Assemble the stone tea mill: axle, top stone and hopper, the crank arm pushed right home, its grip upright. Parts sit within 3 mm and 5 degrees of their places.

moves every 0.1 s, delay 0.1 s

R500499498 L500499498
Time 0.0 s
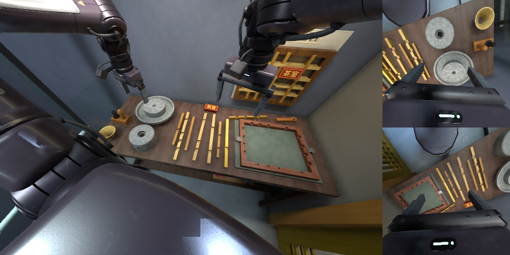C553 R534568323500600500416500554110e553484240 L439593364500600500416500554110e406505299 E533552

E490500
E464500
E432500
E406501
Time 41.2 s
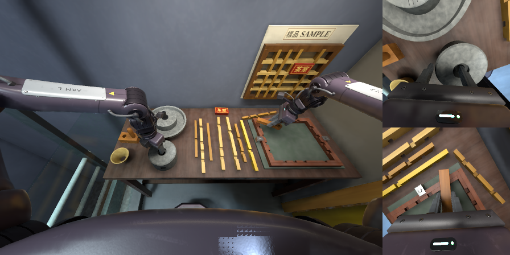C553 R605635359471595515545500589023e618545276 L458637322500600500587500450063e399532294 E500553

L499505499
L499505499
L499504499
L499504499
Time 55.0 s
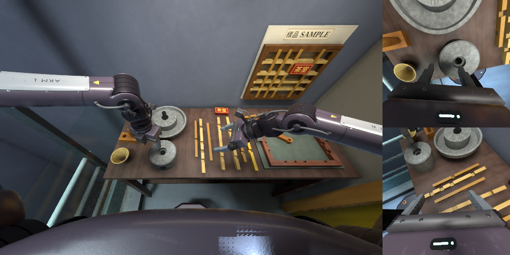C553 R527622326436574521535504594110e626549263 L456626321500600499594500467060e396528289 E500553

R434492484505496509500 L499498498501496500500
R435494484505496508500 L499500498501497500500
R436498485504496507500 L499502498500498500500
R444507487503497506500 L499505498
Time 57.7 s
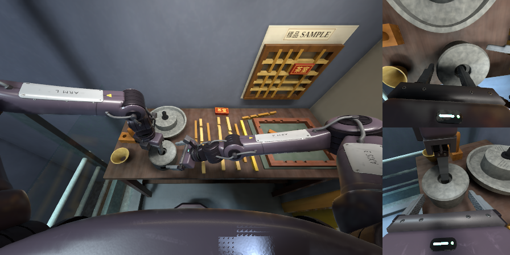C553 R477639315422558521526500597110e601567293 L457638321500600499596500474060e398533293 E500553

hold
L500499499500500500460
L500499499500500500460
L500499499500500500460
hold
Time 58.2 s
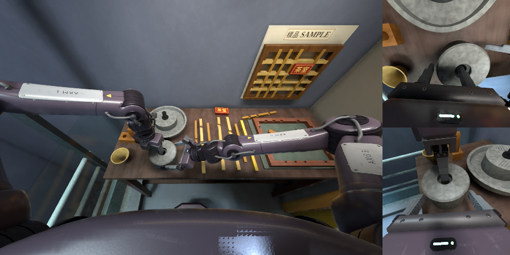C553 R476639315422558521526500597110e600567294 L457638321500600499596500474058e398533293 E500553

L500499500500500500460
L501500499500500500490
L501500499500500500490
L501500499500500500490
R500500500
R499500500
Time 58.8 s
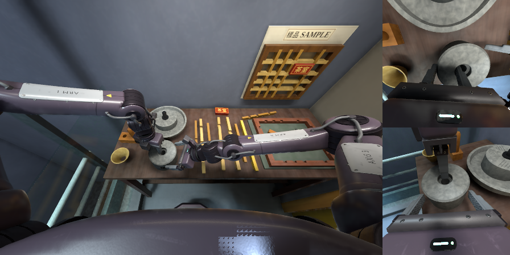C553 R477639315422558521526500597110e600567294 L457638321500600499597500474046e398533293 E500553

R498499500 L502500499
R498499500 L504500498
R498500500 L505500498
R499500500
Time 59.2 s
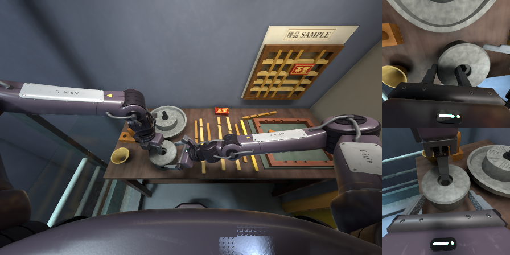C553 R476639315422558521526500597110e600568294 L457638321500600499597500474046e398533293 E500553

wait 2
R496499501 L507500497
R494499501 L509500497
R492499502 L512500496
R490499502 L514500496
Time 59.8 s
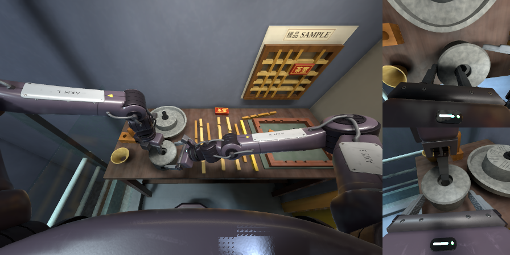C553 R476639316422559521526500597110e599567295 L457638321499600500597500474046e399534293 E500553

hold
R489499502
hold
hold
R489487503 L514491496
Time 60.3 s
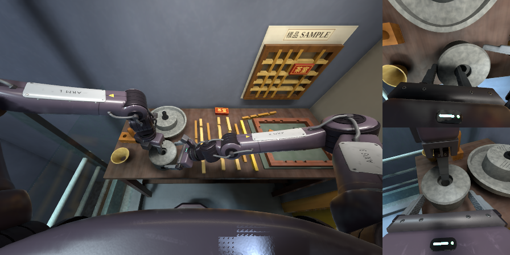C553 R476639316422559521526500597110e599567295 L457638321499600499597501475046e399534294 E500553

R488476503 L515483495
R487470503 L514478496
R487469502 L514479495
R487476502 L514486495
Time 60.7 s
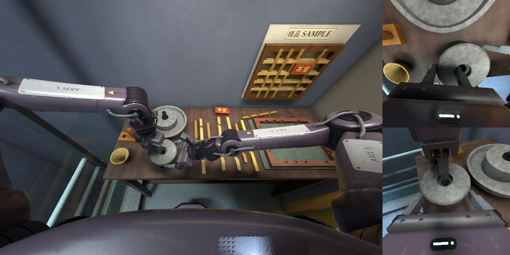C553 R476636314424562520526501597110e599564294 L457634319496600499597503475046e400531292 E500553

R486482503502500506500
L514495497
hold
hold
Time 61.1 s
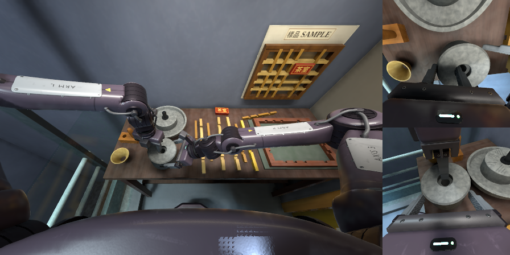C553 R476634314425563520526500597110e600563295 L457632320496600499597503475046e400530292 E500553

hold
R485485504 L515494496
R484485505 L517495496
R483485505 L518495496
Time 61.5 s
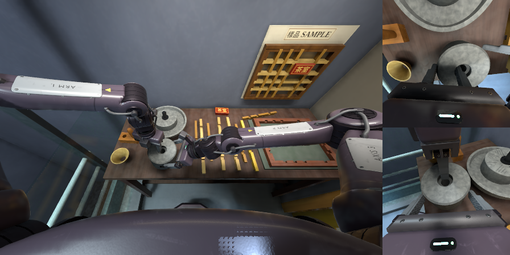C553 R476634314425563520525500597110e599563295 L457632319496600499597504475046e400530292 E500553

R482484505 L519494495
hold
L519494495
hold
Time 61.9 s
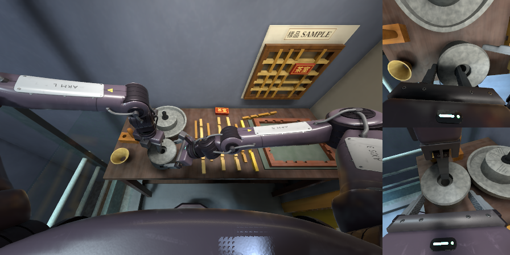C553 R476634314425564519525500597110e599563295 L457632319495600500597505475046e401530293 E500553

hold
R481477510 L518489501
R481470516 L518482507
R481462523 L517474513
R480457527 L517469517
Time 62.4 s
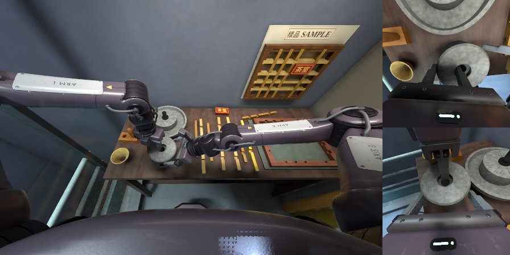C553 R476632317425564519526501597110e599561295 L457630322495600500597505475046e401529292 E500553

R480452532503501507500e489483510 L517464522500502493500e506485499
R480450535e486481510 L517462525
R479449537504501506500 L516462528500502493500
R479450538 L516463529500502493500
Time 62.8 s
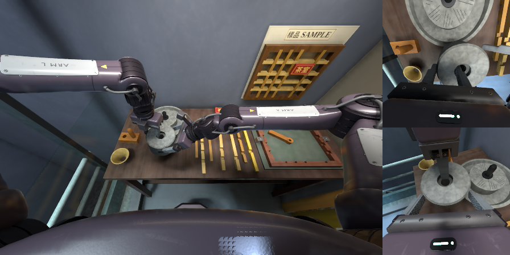C553 R475620328426565519526501597110e597553297 L456618333496600500597504475046e403523291 E500553

R479451539504501507500 L516463530500502493500e520481502
R480452540504501507500 L517465530500503493500e525480504
R480455542 L517467532
R480459544504501507500 L517471534
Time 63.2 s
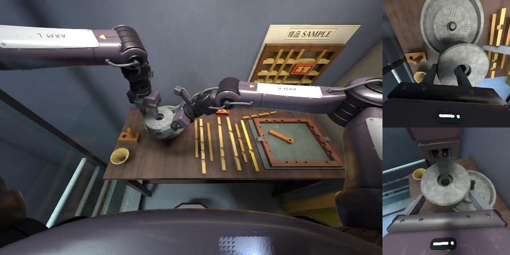C553 R474606343427566519526501597110e593546300 L455605348498600500597502475046e410515292 E500553

R479465546504501506500 L516477536499503493500
R479472545 L516484536
R480485537 L517497528
R482496527505501506500 L519508517500503494500
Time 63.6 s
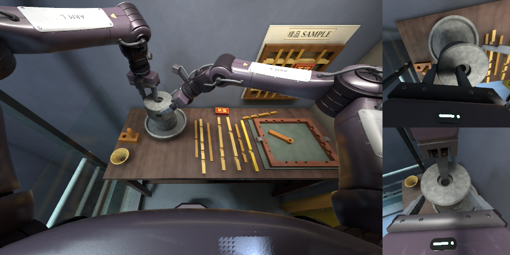C553 R472599361428567519526501597110e585542303 L454597366500600500597500475046e422515297 E500553

R482500514 L520512505
R482496506504501507500 L519508496
R482490501 L520501491
L520496491
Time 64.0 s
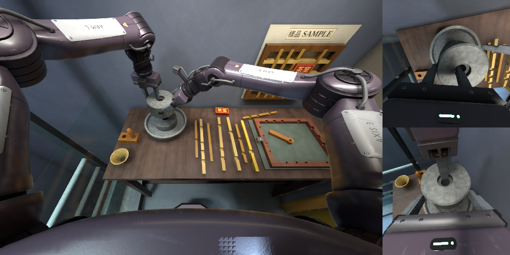C554 R472605367429567520527500596110e580545304 L453604372500600501597500475046e427520300 E500553

hold
hold
hold
hold
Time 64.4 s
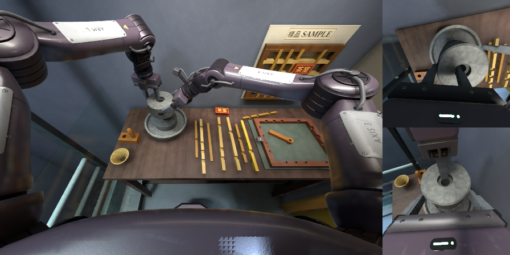C554 R472606367428567520527500596110e580545305 L453605372500600501597500475046e426520301 E500553

hold
R484484500 L522495490
R485487499504500506500 L523498489499502493500
R485489500 L522501490
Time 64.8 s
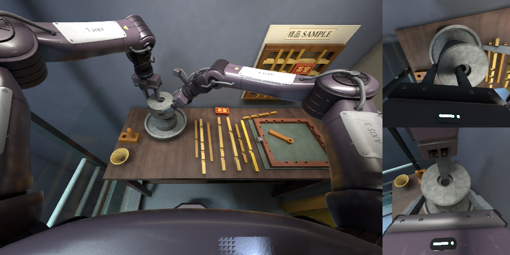C554 R472607367429567520527500596110e581545305 L454605372500600501597500475046e426520300 E500553

R483490502 L521502492
R483491503 L520502493
R483492502 L520503493
R483493502 L520504492
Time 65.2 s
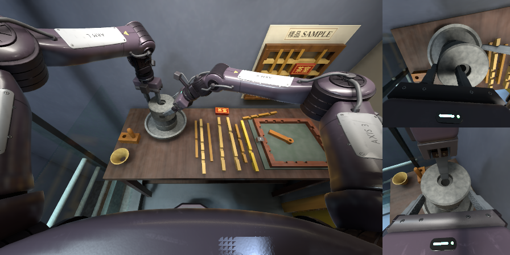C554 R473611366429568520527500596110e581547305 L454609372502600501597499475046e425522301 E500553

R482495502 L520506492
R483497502 L520508492
R483498502 L520509492
R483495502 L520506493
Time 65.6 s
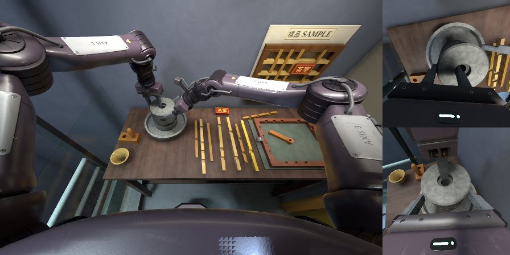C554 R473617366429567520527500596110e580550305 L454616372502600501597499475046e424525302 E500553

R483492503 L520503493
R482491502 L520502493
R482490502 L520501492
R483491502 L520501492498503495500
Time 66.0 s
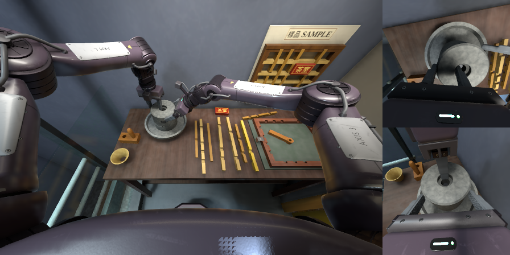C553 R472620367428567520527500596110e580552306 L454619372502600502597499475046e424527303 E500553

hold
hold
R486492502502500504500 L517501494498503496500
R488494501502500503500 L514501495498502496500
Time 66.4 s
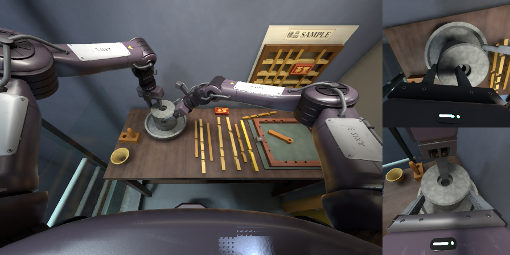C553 R472620368428566520527500596110e579553306 L454619373502600502597499475046e424528304 E500553

R491495500501500502500 L510501496499501497500
R494497500501500501500 L507500497499501498500
R497498499500500501500 L503500498500500499500
R500500499500500500500 L501500499
L500500499
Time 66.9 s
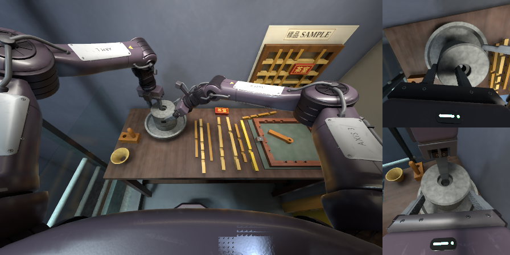C553 R472620368428566520527500596110e579553306 L454619373502600502597499475046e424528304 E500553

hold
hold
R509497496
R521493494500499500490
R535488493500500500460e528490490
